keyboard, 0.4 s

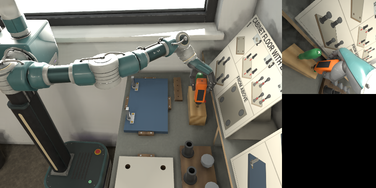R 216 671 703, -3 93 -36, 99 -1 -12, 38, tips 17 18 125, 21 71 125, 4 71 125, -12 71 121, -28 68 110. Base. Camera 851, -4 70 71, 100 6 0

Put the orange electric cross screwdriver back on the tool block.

> z10 thumb -1 -7 -1 index 0 6 0 middle 0 6 0 ring 0 6 0 little 0 8 0
